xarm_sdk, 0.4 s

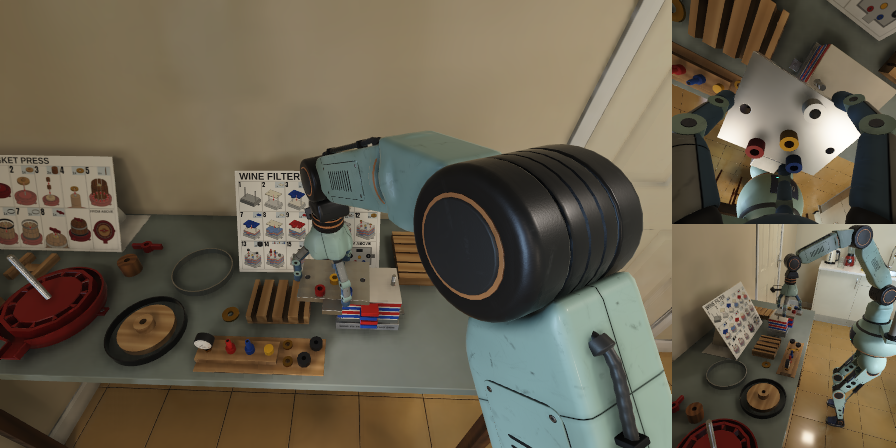R 506 238 1045, 0 0 -100, -3 -100 0, 121, tips 0 -67 148, 57 34 148, -62 37 147. Base. Head 1 40. Camera 56 212 1567, 77 2 -64, 3 -100 0
arm.set_servo_cartesian([506.3, 238.2, 1044.8, 179.8, 0.2, -1.5])
arm.set_gripper_position(723)
arm.move_thumb(0.0, -67.1, 147.9)
arm.move_index(57.2, 34.2, 147.7)
arm.move_middle(-61.6, 36.6, 146.8)
base.move(0.0, 0.0, 0.0)
head.move(1.4, 39.6)

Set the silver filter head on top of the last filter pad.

arm.set_servo_cartesian([528.1, 132.6, 1039.3, 180.0, 0.2, -1.1])
arm.set_gripper_position(633)
arm.move_thumb(-2.0, -37.0, 147.7)
arm.move_index(2.1, 16.2, 137.7)
arm.move_middle(3.3, 7.5, 133.8)
base.move(0.1, 0.1, 0.0)
